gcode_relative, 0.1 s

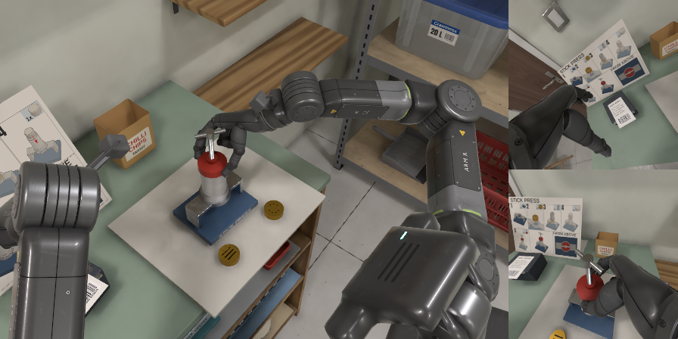R 556 -246 172, 13 58 -80, 98 -22 0, 53, tips 15 13 124, 24 81 125, 7 81 125, -9 40 61, -20 39 55. L 601 91 298, 0 0 -100, -100 0 0, 96, tips 15 12 123, 21 -106 124, 4 -106 125, -13 -107 122, -28 -104 102. Base. Camera 199 253 858, 31 -58 -76, -87 -49 2

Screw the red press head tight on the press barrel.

T1 G91 G1 X-0.4 Y0.3 Z0.0 A0.0 B0.0 C-8.6 S38.4
T1 M100 (little) -0.6 0.0 -1.3
